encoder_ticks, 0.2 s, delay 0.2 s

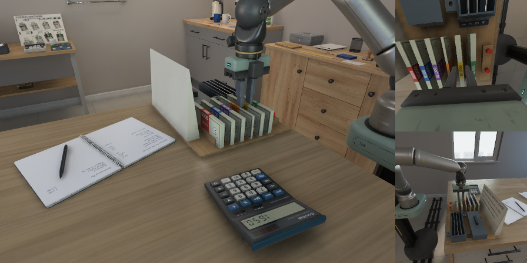R joints -111 -44 -104 100 -44 73 106, 515 -158 80, 0 0 -100, -100 -2 0, 19. Torso joints 463. Base. Camera 913 376 350, -37 -79 -49, -90 44 -1
786,1550,861,3181,1545,2881,3255,19,463,0,0,2048

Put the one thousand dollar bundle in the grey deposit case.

786,1550,861,3181,1545,2881,3254,0,463,0,0,2048
